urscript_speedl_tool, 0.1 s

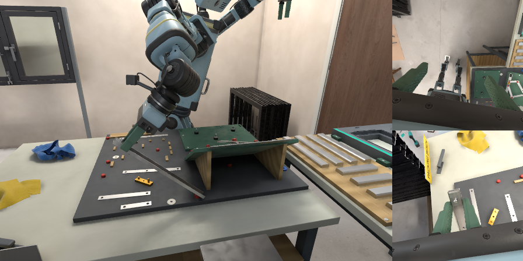R -172 239 505, -66 74 -13, -19 1 98, 22. L 458 -111 1324, 0 100 0, -6 0 -100, 110. Base. Camera 445, 0 38 93, 100 0 0

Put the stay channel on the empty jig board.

speedl(in_tool([0.030, 0.103, 0.031, -0.39, 0.01, 0.43]), a=5) # right
rq_move(212) # right
speedl(in_tool([0.000, 0.000, 0.000, 0.00, 0.00, 0.00]), a=5) # left
rq_move(0) # left
set_base([0.000, 0.000, 0.00])
